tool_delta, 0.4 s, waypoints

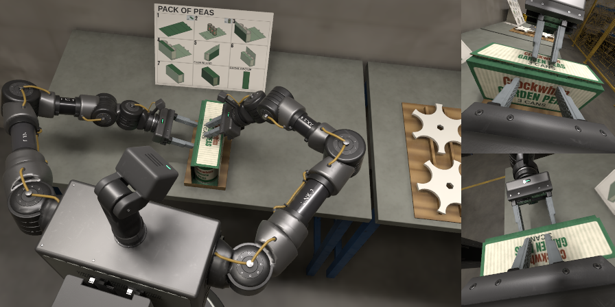R -18 1201 806, -70 71 8, 11 0 99, 27. L -75 1242 812, 94 34 -10, -11 0 -99, 73. Base. Camera 2227, 4 86 51, 100 -4 0

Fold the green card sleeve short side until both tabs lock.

R495501507500500500500 L500499501 B500500500
